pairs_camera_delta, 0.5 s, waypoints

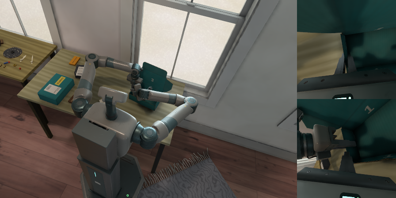R -138 -76 1728, -43 -16 89, 22 94 28, 0. L -130 -75 1803, -11 62 78, 89 42 -21, 9. Base. Camera 2178, 11 -62 -77

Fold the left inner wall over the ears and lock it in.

R: position x=-2 y=+20 z=+24 rotation rx=-0.8 ry=+0.1 rz=-0.3 grip=+1 | L: position x=-1 y=+10 z=+12 rotation rx=-0.1 ry=+0.0 rz=+0.0 grip=-2 | base forward=+0 left=+0 turn_left=+0.0
